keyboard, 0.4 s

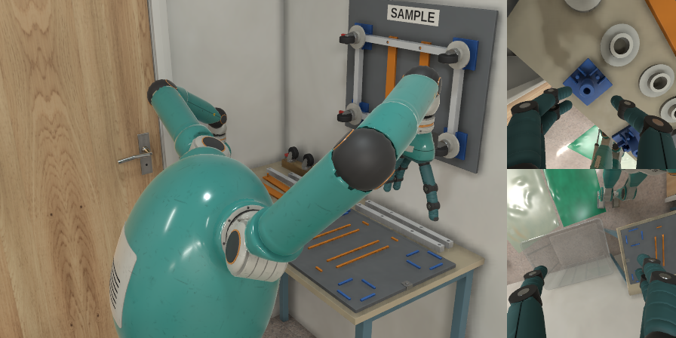R 308 499 1052, 0 100 0, -33 0 95, 126, tips 0 -75 146, 12 74 147, -12 74 147. L -143 809 1896, 1 100 0, 98 -1 -22, 56, tips 0 37 146, 12 -36 146, -12 -36 147. Base. Camera 1691, -1 38 93, 100 3 0

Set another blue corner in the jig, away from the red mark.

L> a5 f14 w1
